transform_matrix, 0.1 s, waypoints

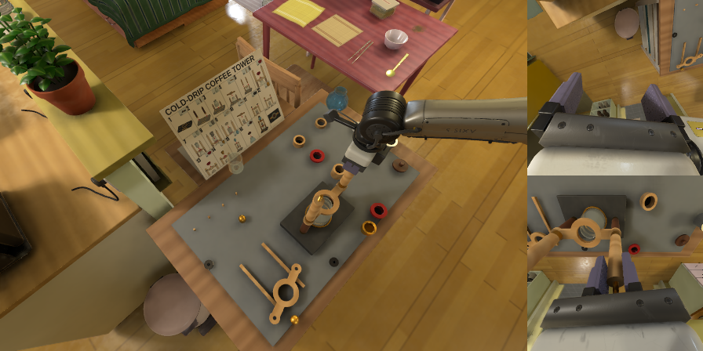R 468 -311 283, 0 0 -100, 65 -76 0, 23. L 331 497 570, 0 0 -100, 0 -100 0, 94. Base. Head -15 63. Camera 221 -16 840, 43 -11 -89, -25 -97 0
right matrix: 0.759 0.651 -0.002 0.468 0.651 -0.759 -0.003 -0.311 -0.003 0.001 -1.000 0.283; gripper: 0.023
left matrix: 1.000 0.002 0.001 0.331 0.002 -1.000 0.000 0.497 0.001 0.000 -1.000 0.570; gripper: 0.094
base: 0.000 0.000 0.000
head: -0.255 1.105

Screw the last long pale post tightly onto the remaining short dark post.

right matrix: 0.768 0.640 0.001 0.465 0.640 -0.768 -0.004 -0.314 -0.001 0.004 -1.000 0.283; gripper: 0.014
left matrix: 1.000 0.002 0.001 0.331 0.002 -1.000 0.000 0.498 0.001 0.000 -1.000 0.569
head: -0.252 1.105
